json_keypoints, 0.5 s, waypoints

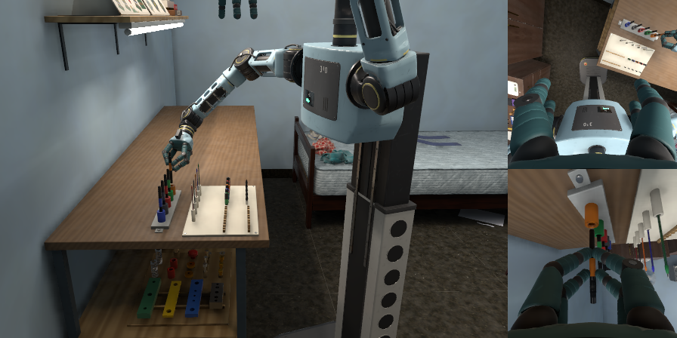R 461 -432 111, 47 66 -58, -81 58 1, 0, tips 19 -7 130, 19 7 130, -19 11 132, -19 -11 132. L 348 17 620, 0 0 -100, 0 -100 0, 112, tips 19 66 131, 19 -66 131, -19 -66 131, -19 66 131. Base. Camera 635 983 614, -30 -89 -35, -95 32 0
{"right": {"points": [405.2, -511.2, 181.0, 469.5, -437.5, 110.8, 453.2, -425.9, 111.0], "thumb": [18.6, -6.6, 130.4], "index": [18.6, 6.7, 130.4], "middle": [-18.6, 11.2, 131.9], "ring": [-18.6, -10.6, 131.6]}, "left": {"points": [348.2, 16.9, 739.8, 348.0, -48.7, 619.7, 347.9, 83.0, 619.9], "thumb": [18.6, 66.1, 131.0], "index": [18.6, -66.1, 131.0], "middle": [-18.6, -66.1, 131.0], "ring": [-18.6, 66.1, 131.0]}, "base": [0.0, 0.0, 0.000]}

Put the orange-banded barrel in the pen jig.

{"right": {"points": [406.1, -510.8, 159.7, 469.7, -437.4, 88.7, 453.5, -425.7, 88.9], "thumb": [18.6, -5.4, 130.4], "index": [18.6, 3.4, 129.5], "middle": [-18.6, 4.1, 129.4], "ring": [-18.6, -3.7, 129.2]}, "left": {"points": [348.5, 17.0, 739.7, 348.1, -48.7, 619.7, 348.1, 83.0, 619.8]}}
